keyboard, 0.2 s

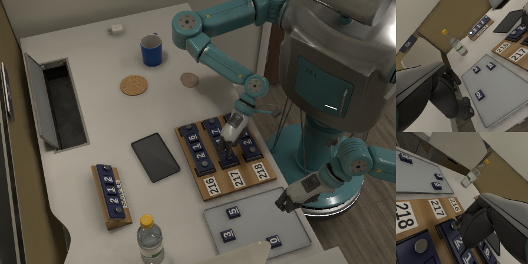R 96 1168 834, -11 98 -13, -64 -17 -74, 0, tips 21 44 80, 17 50 125, 6 44 75. L 255 1069 592, 0 100 0, 95 0 33, 22, tips 16 -21 107, 16 -73 108, 7 -44 74. Base. Camera 1228, 0 79 62, 100 0 0

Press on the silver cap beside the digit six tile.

R> a4 r7 w3 q3 index 0 -2 -1
